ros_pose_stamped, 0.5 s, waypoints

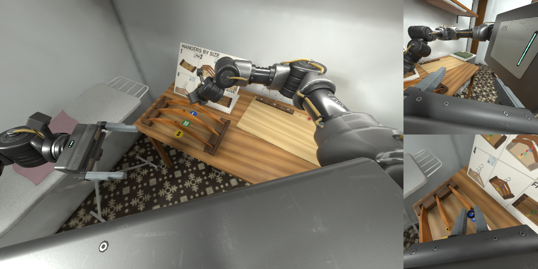R 642 -91 166, 66 24 -71, 34 -94 0, 18. L 299 131 347, -20 -97 -12, -98 21 -6, 110. Base. Camera 118 -15 644, 52 -12 -84, -22 -97 0
right_pose: {position: {x: 0.6415, y: -0.0914, z: 0.1663}, orientation: {x: -0.910, y: -0.160, z: -0.376, w: 0.066}}
right_gripper: {position: 0.0178}
left_pose: {position: {x: 0.2992, y: 0.1310, z: 0.3468}, orientation: {x: 0.454, y: -0.596, z: 0.433, w: 0.501}}
left_gripper: {position: 0.1100}
base: {forward: 0.0000, left: 0.0000, turn_left: 0.000}

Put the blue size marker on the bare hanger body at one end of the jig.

right_pose: {position: {x: 0.6539, y: -0.0879, z: 0.1634}, orientation: {x: -0.910, y: -0.160, z: -0.376, w: 0.066}}
right_gripper: {position: 0.0000}
left_pose: {position: {x: 0.2992, y: 0.1308, z: 0.3468}, orientation: {x: 0.454, y: -0.596, z: 0.433, w: 0.501}}
